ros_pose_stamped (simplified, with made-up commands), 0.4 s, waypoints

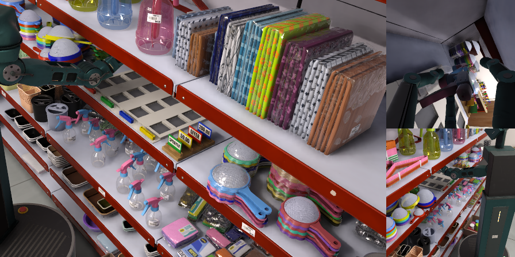R 599 500 497, 95 -21 -24, -8 -87 48, 67, tips 0 -25 152, 63 37 152, -24 14 154. Base. Camera 939 -1126 1315, -14 82 -56, 96 25 12
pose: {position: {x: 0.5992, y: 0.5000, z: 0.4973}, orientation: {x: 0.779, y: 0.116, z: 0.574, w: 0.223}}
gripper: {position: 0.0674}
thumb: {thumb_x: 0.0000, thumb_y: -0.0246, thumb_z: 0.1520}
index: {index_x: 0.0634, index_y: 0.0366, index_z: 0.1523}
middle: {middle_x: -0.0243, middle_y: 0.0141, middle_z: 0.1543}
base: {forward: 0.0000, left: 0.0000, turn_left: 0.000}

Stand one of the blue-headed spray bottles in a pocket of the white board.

pose: {position: {x: 0.5998, y: 0.5002, z: 0.4954}, orientation: {x: 0.779, y: 0.120, z: 0.575, w: 0.221}}
gripper: {position: 0.0524}
thumb: {thumb_x: 0.0000, thumb_y: -0.0212, thumb_z: 0.1508}
index: {index_x: 0.0640, index_y: 0.0364, index_z: 0.1524}
middle: {middle_x: -0.0201, middle_y: 0.0121, middle_z: 0.1529}
base: {forward: 0.0003, left: 0.0000, turn_left: -0.001}
